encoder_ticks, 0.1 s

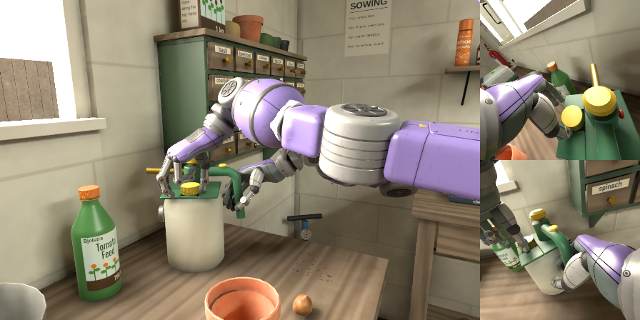R joints 94 13 -55 84 -149 65 -89, 674 79 143, 22 67 -71, 95 -32 0, 25, tips 15 27 124, 21 68 126, 4 67 125, -13 68 122. L joints 125 11 -81 42 -134 92 -94, 733 179 197, 15 -3 -99, -53 -85 -6, 54, tips 14 -8 124, 24 -77 126, 6 -76 125, -10 -40 65. Torso joints 402. Camera 301 669 388, 50 -84 -20, -86 -51 -2
3112,2198,1425,3004,357,2791,1038,25,15,27,124,21,68,126,4,67,125,-13,68,122,3471,2176,1131,2530,527,3097,983,54,14,-8,124,24,-77,126,6,-76,125,-10,-40,65,402

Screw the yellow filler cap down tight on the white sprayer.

3113,2199,1425,3004,358,2792,1038,24,15,28,124,21,66,126,4,66,125,-13,66,121,3472,2164,1126,2513,519,3100,1000,53,21,-10,124,24,-78,126,6,-76,125,-10,-40,65,402
